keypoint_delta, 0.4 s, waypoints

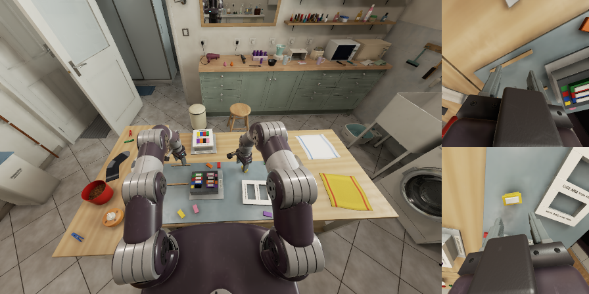R 128 760 497, -1 100 0, 47 0 -88, 56. L -258 779 544, -1 100 -1, 80 0 -60, 56. Base. Camera 858, 0 76 65, 100 0 0

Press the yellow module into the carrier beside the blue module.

R519519513506500503500500501 L500500500500500500500500500 B500500500
